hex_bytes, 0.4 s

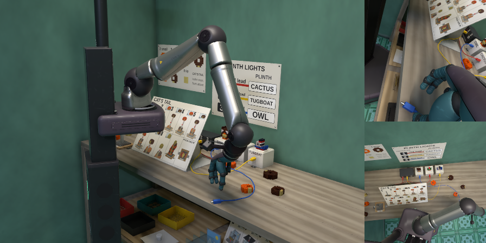R 128 525 1216, -5 100 -2, -30 0 95, 43, tips 15 18 124, 24 76 125, 6 76 125, -10 40 66, -22 39 59. Base. Camera 602, 0 24 97, 100 0 0

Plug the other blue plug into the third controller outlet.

7E78099007FD80482B9C67FF8337FF8057CC8008007D6801800800800800800800800800800
